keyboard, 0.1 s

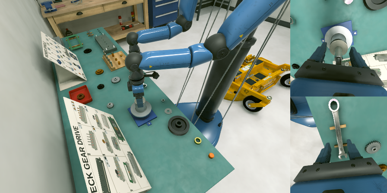R -96 596 772, 0 100 0, -86 0 -50, 50. L -65 542 466, 0 100 0, 9 0 -100, 72. Base. Camera 673, -5 75 66, 100 7 0

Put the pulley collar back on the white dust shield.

L> d1 r12 s1 q1
